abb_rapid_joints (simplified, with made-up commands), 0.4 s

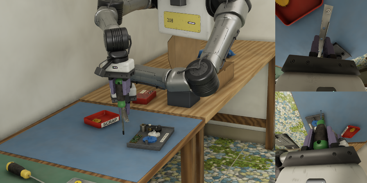R joints 89 -18 -101 43 -81 84 -146, 564 173 234, -4 -2 -100, 46 -89 0, 33. L joints 53 20 -81 101 -119 86 -44, 418 -3 74, -7 -12 -99, -86 52 0, 15. Torso joints 386. Base. Camera 1454 1329 707, -61 -73 -31, -76 65 -5
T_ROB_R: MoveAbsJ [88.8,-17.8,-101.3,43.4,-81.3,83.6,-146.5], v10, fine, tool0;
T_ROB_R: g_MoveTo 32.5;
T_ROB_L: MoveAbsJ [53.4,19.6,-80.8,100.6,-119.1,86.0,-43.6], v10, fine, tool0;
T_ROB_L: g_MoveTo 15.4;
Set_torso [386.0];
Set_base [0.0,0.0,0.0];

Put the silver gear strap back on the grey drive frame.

T_ROB_R: MoveAbsJ [88.8,-17.9,-101.3,43.3,-81.3,83.6,-146.5], v10, fine, tool0;
T_ROB_R: g_MoveTo 0.0;
T_ROB_L: MoveAbsJ [55.2,33.0,-82.6,107.0,-114.0,83.5,-65.8], v300, fine, tool0;
T_ROB_L: g_MoveTo 10.5;
Set_base [-0.1,0.0,0.0];
